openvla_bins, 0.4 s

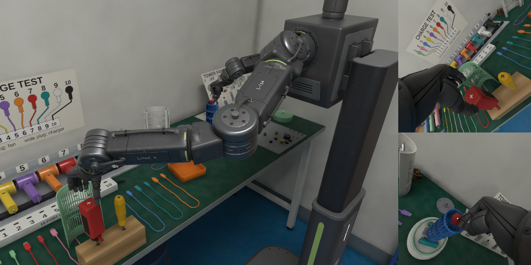R 76 -155 1454, -3 88 48, -61 -40 68, 0, tips 7 40 101, 16 33 99, 6 38 59, -8 34 54, -18 33 48. L -282 158 803, -8 91 42, 67 36 -65, 61, tips 13 -3 104, 18 -76 105, 4 -76 106, -10 -76 102, -23 -75 92. Base. Camera 1582, 2 -88 -48

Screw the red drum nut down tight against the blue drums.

128 128 127 128 128 128 71 129 119 128 127 145 128 128 128 129 128 128 128 128 128 129 128 128 127 128 128 128 192 128 128 128 128 128 128 128 128 128 128 128 128 128 128 128 128 128 128
